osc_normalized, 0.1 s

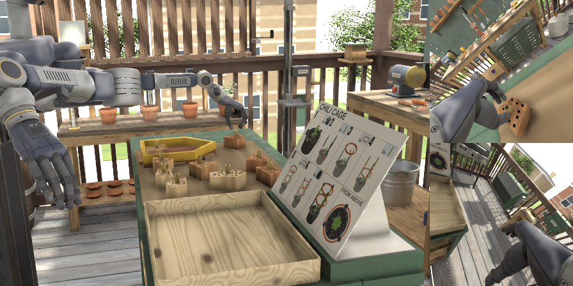R 323 -573 250, 3 -3 -100, 78 -63 5, 96, tips 15 -12 123, 21 106 124, 4 106 125, -13 107 122, -28 104 102. L 649 538 105, 5 1 -100, -96 -26 -6, 24, tips 15 -27 124, 24 -66 125, 6 -67 125, -10 -41 66, -22 -39 60. Base. Camera 657 -1353 559, -5 96 -27, 100 4 -3

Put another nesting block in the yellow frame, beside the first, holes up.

[0.000, 0.000, 0.000, 0.000, 0.000, 0.000, -1.00, 0.000, 0.000, 0.000, 0.000, 0.000, 0.000, 0.000, 0.000, 0.000, 0.000, 0.000, 0.000, 0.000, 0.000, 0.000, 0.000, 0.000, -0.049, 0.000, 0.000, 0.000, 0.63, -0.001, -0.034, -0.002, 0.000, 0.025, 0.000, 0.000, 0.025, 0.000, 0.000, 0.000, 0.000, 0.000, 0.000, 0.000, 0.000, 0.000, 0.000]
